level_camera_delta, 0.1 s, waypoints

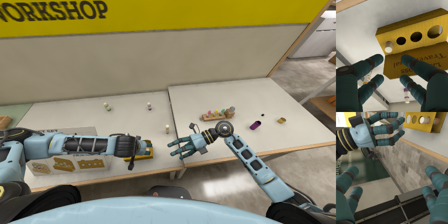R 39 505 165, -87 41 -28, 39 91 12, 99, tips 19 -58 131, 19 58 131, -19 58 131, -19 -58 131. L -135 590 212, 6 95 32, -98 1 18, 25, tips 18 21 131, 19 -21 131, -19 -21 131, -19 21 131. Base. Camera 1542, 0 79 61, 100 0 0

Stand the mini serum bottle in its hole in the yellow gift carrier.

R500500500500499499501t500501500i500500500m500500500r500500500 L454464553510492499501t500500500i500500500m500499500r500501500 B500500500
